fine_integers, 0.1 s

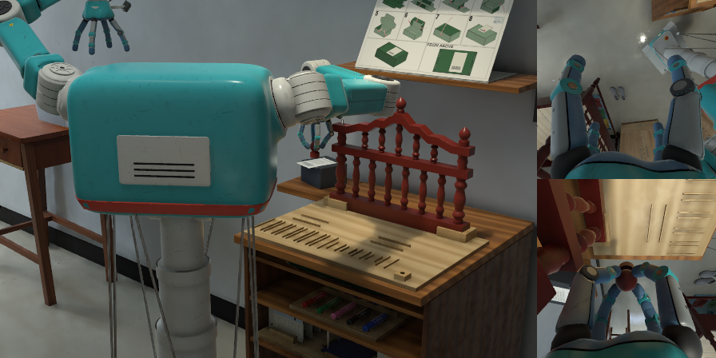R 543 -277 213, 1 1 -100, -18 98 0, 25, tips 0 -19 122, 19 0 122, 0 20 123, -20 0 122. L 439 312 505, 0 0 -100, 0 -100 0, 126, tips 0 73 123, 73 0 123, 0 -73 123, -73 0 123. Base. Camera -1501 -368 746, 95 11 -30, 11 -99 -1
54254,-27673,21312,-2818,31213,83,2542,0,-1899,12249,1875,0,12235,0,1983,12259,-2004,0,12246,43944,31161,50461,31403,-11,-42,12610,0,7268,12314,7277,0,12309,0,-7278,12309,-7278,0,12309,0,0,0

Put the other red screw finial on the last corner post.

54845,-28490,26145,-5121,30894,17,1069,0,-982,11817,675,0,11642,0,623,11643,-670,0,11630,43957,31187,50449,31401,-11,-45,12610,0,7273,12311,7281,0,12308,0,-7279,12308,-7280,0,12308,-1,-9,-5
